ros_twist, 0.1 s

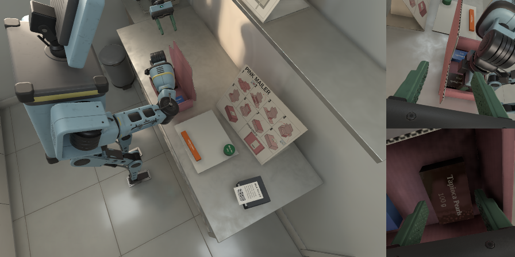R 450 99 48, 12 0 -99, 2 100 0, 65. L 531 209 303, -3 -81 -58, -100 2 2, 60. Base. Camera 235 -677 1071, 19 39 -90, 90 -44 0

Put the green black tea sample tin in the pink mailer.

right_twist: {linear: {x: 0.000, y: -0.025, z: 0.237}, angular: {x: 0.02, y: -0.01, z: -0.09}}
right_gripper: {position: 0.065}
left_twist: {linear: {x: 0.000, y: 0.000, z: 0.000}, angular: {x: 0.00, y: 0.00, z: 0.00}}
left_gripper: {position: 0.060}
cmd_vel: {linear: {x: 0.000, y: 0.000}, angular: {z: 0.00}}
